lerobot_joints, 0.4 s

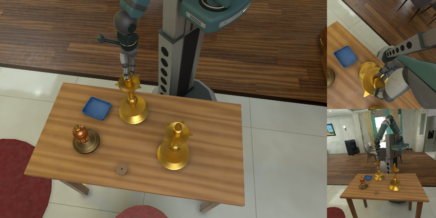R joints 92 30 112 38 139, 52 -485 291, 38 -47 -80, -50 62 -60, 30, tips 10 26 124, 23 69 125, 4 73 126. Torso joints 763. Base. Camera 565 -775 1033, -35 35 -87, 67 74 2
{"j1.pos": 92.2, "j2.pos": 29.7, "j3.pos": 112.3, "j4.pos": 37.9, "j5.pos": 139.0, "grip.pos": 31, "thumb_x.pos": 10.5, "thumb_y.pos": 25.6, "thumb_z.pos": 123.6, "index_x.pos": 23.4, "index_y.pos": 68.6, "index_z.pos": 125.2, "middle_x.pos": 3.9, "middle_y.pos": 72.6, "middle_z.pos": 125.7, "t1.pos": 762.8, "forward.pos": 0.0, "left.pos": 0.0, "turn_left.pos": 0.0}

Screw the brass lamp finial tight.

{"j1.pos": 92.0, "j2.pos": 29.3, "j3.pos": 112.7, "j4.pos": 37.9, "j5.pos": 139.9, "grip.pos": 33, "thumb_x.pos": 11.0, "thumb_y.pos": 23.0, "thumb_z.pos": 123.9, "index_x.pos": 23.7, "index_y.pos": 70.6, "index_z.pos": 125.2, "middle_x.pos": 4.2, "middle_y.pos": 74.7, "middle_z.pos": 125.7, "t1.pos": 763.0, "forward.pos": 0.0, "left.pos": 0.0, "turn_left.pos": 0.0}
